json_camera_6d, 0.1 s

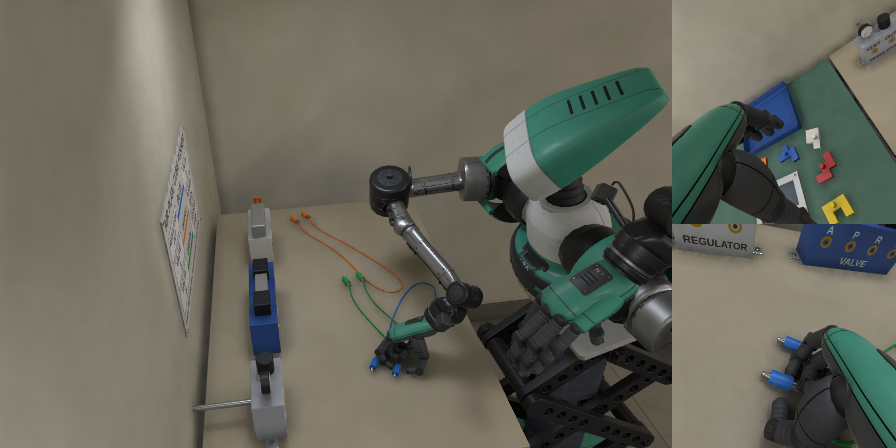R 134 314 1241, -11 97 23, -93 -18 33, 13, tips 17 27 106, 17 67 108, 6 43 74, -10 40 66, -22 39 60. L 289 160 769, 3 84 54, 97 -15 18, 96, tips 15 12 123, 21 -106 124, 4 -106 125, -13 -107 122, -28 -104 102. Base. Camera 939, -3 -84 -54
{"right": {"position": [0.134, 0.314, 1.241], "rotation": [-0.363, 0.181, -0.914, -0.926, -0.183, 0.331], "gripper": 0.013, "thumb": [0.017, 0.027, 0.106], "index": [0.017, 0.067, 0.108], "middle": [0.006, 0.043, 0.074], "ring": [-0.010, 0.040, 0.066], "little": [-0.022, 0.039, 0.060]}, "left": {"position": [0.289, 0.160, 0.769], "rotation": [-0.233, -0.524, 0.820, 0.972, -0.149, 0.180], "gripper": 0.096, "thumb": [0.015, 0.012, 0.123], "index": [0.021, -0.106, 0.124], "middle": [0.004, -0.106, 0.125], "ring": [-0.013, -0.107, 0.122], "little": [-0.028, -0.104, 0.102]}, "base": [0.000, 0.000, 0.000]}

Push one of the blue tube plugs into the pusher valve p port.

{"right": {"position": [0.134, 0.316, 1.242], "rotation": [-0.364, 0.184, -0.913, -0.925, -0.184, 0.332], "gripper": 0.013, "thumb": [0.017, 0.027, 0.107], "index": [0.017, 0.067, 0.108], "middle": [0.006, 0.043, 0.074], "ring": [-0.010, 0.041, 0.066], "little": [-0.021, 0.039, 0.060]}, "left": {"position": [0.289, 0.160, 0.769], "rotation": [-0.233, -0.524, 0.819, 0.972, -0.150, 0.180], "gripper": 0.096, "thumb": [0.015, 0.012, 0.123], "index": [0.021, -0.106, 0.124], "middle": [0.004, -0.106, 0.125], "ring": [-0.013, -0.107, 0.122], "little": [-0.028, -0.104, 0.102]}, "base": [0.000, 0.000, 0.001]}
